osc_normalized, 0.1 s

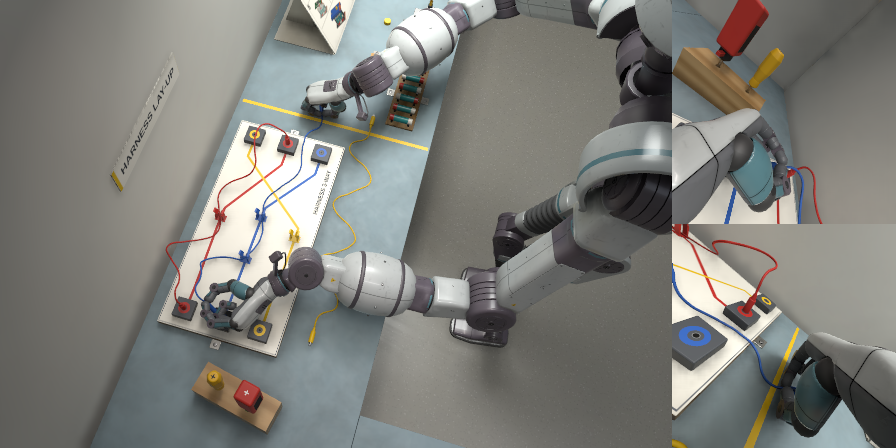R 709 -134 -1, 6 -10 -99, 100 5 6, 0, tips 23 47 132, 29 66 134, 8 54 83. L 811 504 86, 97 4 -26, 9 -98 18, 0, tips 22 -48 133, 28 -65 136, 9 -56 78. Base. Camera 453 852 1495, 8 -41 -91, -96 -27 4

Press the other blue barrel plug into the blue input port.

[0.000, -0.002, 0.016, 0.000, 0.000, 0.000, 1.00, -0.004, -0.016, 0.015, -0.001, 0.014, 0.011, 0.000, 0.004, -0.010, 0.000, 0.000, 0.000, 0.000, 0.000, 0.000, 1.00, 0.000, 0.000, 0.000, 0.000, 0.000, 0.000, 0.000, 0.000, 0.000, 0.000, 0.000, 0.000]
